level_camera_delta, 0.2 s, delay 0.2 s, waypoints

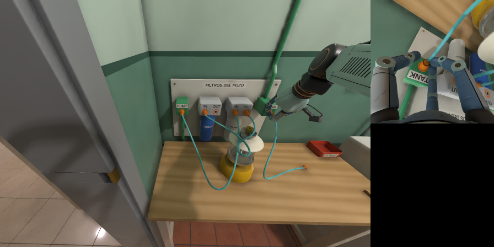R 367 269 450, 1 87 49, -100 0 3, 17, tips 0 -34 145, 5 1 143, -8 5 147. Base. Camera 523, 0 57 82, 100 0 0

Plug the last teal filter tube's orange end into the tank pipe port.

R500500499500500500497t500500500i498501501m502498498 B500500500
